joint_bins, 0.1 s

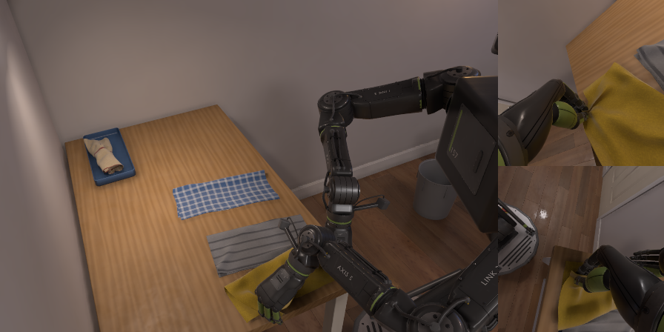R joints 76 13 -98 99 70 -66 -2, 376 43 816, 9 -37 -92, 1 93 -37, 0, tips 14 40 125, 19 53 126, 5 52 126, -13 47 121, -28 49 110. L joints 57 33 -75 94 24 -86 89, 550 177 804, 1 0 -100, -87 -48 -1, 0, tips 15 -37 124, 20 -49 125, 4 -47 125, -13 -48 122, -28 -49 110. Torso joints 410. Base. Camera 572 751 1672, 2 -80 -60, -100 0 -4

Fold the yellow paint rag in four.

129 130 129 130 129 127 128 0 128 128 128 128 128 128 128 128 128 128 128 128 128 128 128 129 129 130 129 132 128 125 1 128 128 128 128 128 128 128 128 128 128 128 128 128 128 128 128 128 128 128
